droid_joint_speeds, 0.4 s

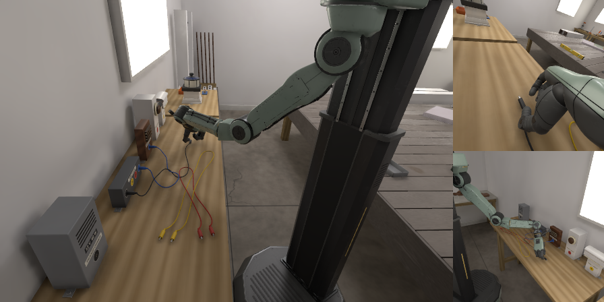R joints 68 36 55 -40 -80 106, 216 -695 23, 9 -33 -94, -96 -27 1, 18, tips 22 30 129, 23 82 130, 8 53 89, -14 49 80. Torso joints 651. Base. Camera 694 413 627, -47 -73 -49, -85 52 4

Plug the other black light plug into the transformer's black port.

[0.00, 0.17, -0.50, -0.05, 0.24, 0.23, 0.84, 0.000, 0.000, 0.000, 0.000, 0.000, 0.000, 0.000, 0.000, 0.000, 0.000, 0.000, 0.000, 0.000, 0.000, 0.000, 0.000]
